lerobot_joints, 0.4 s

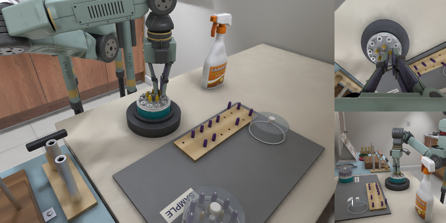R joints 49 111 -64 125 -58 97 -81, 539 120 123, 0 0 -100, 27 96 0, 8. Torso joints 618. Base. Camera 1065 -94 456, -73 34 -60, 40 92 2
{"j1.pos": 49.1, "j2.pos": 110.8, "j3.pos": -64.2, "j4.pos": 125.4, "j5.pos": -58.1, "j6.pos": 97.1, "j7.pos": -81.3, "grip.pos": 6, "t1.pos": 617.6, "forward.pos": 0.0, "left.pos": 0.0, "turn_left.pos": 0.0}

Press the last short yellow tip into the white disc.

{"j1.pos": 49.1, "j2.pos": 110.1, "j3.pos": -65.4, "j4.pos": 126.3, "j5.pos": -59.2, "j6.pos": 96.3, "j7.pos": -81.2, "grip.pos": 0, "t1.pos": 617.2, "forward.pos": 0.1, "left.pos": 0.1, "turn_left.pos": 0.0}
